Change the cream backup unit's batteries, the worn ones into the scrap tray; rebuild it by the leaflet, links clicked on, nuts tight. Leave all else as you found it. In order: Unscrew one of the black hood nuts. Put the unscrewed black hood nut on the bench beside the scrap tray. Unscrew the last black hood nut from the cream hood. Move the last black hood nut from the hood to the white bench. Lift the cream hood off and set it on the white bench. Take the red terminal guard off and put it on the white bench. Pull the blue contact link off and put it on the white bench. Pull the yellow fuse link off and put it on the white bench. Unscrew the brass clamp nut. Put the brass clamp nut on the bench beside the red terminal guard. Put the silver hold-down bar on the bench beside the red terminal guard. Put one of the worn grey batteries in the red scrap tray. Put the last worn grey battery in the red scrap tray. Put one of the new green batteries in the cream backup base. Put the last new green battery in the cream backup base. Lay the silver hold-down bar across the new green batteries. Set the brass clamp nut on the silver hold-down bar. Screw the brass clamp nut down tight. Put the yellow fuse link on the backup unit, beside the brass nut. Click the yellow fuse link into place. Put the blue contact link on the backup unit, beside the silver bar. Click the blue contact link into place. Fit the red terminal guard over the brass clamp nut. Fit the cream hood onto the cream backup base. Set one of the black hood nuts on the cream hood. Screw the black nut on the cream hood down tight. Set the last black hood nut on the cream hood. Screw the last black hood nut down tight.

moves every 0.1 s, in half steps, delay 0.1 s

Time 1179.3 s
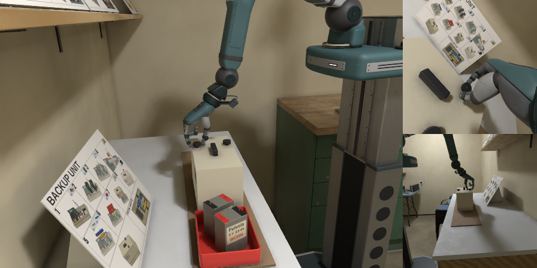C521 R491604500499600502404500472015t515526624i516568625m506544570e544468518

Rt485507500i514493500
Rt492509500i508492500
Rt501510499i500491498
Rt509513499i494488497
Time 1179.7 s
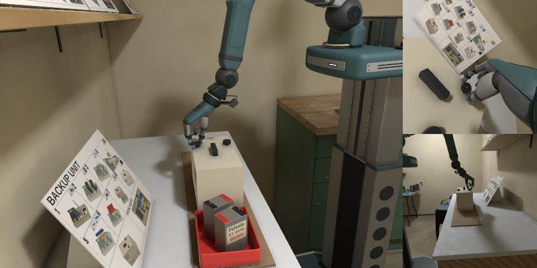C521 R490604500499600502404500472005t499533625i531561626m506544570e544468518

Rt510512498i493488496
Rt510507499i494491497
Rt511506499
Ri494491497
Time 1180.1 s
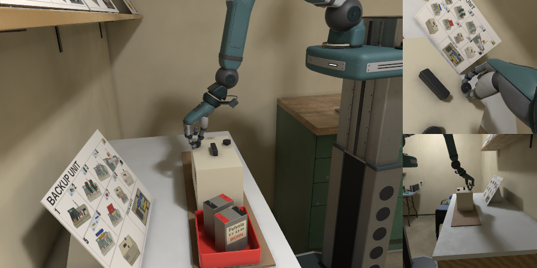C521 R490604500499600502404499472001t503536624i527559625m506544570e544468518

Rt512508497i494491496
Rt512509497i493491496
Rt512511496i494490496
Rt511512496i495489496
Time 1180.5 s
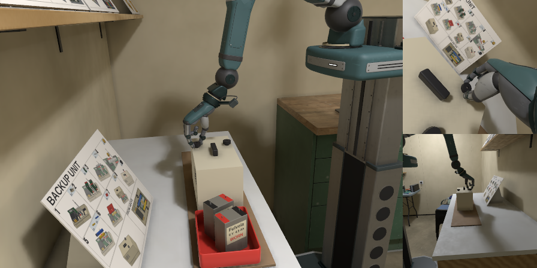C521 R490604500499600502404499472007t508532625i521563626m506544570e544468518

Rt510513496
hold
Rt503498500i498502500
Rt502496499i498505500
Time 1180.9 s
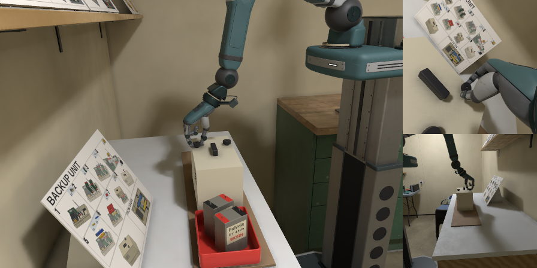C521 R490604500499600502404500472009t515530625i516564626m506544570e544468518

Rt501496500i500505500
Rt494498500i505502500
Rt488502500i512498500
Rt484506500i514494500
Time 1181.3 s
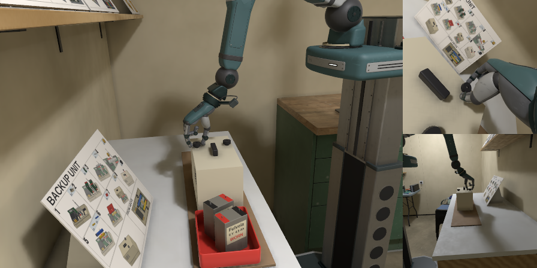C521 R491604500499600502404500472015t513526625i518569626m506544570e544468518

Rt489508500i511492500
Rt497509499i503491499
Rt506512499i496489498
Rt510513498i493487496
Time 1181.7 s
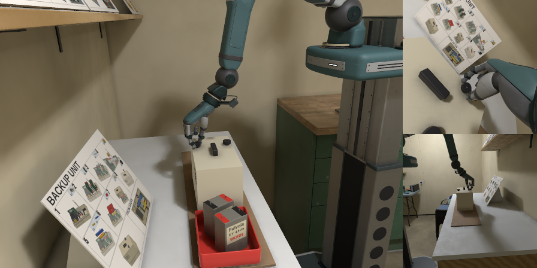C521 R490604500499600502404500472002t500535624i530560625m506544570e544468518

Rt511508499i494490497
Ri495491497
Rt511507499i494491497
Rt512508498i494491496
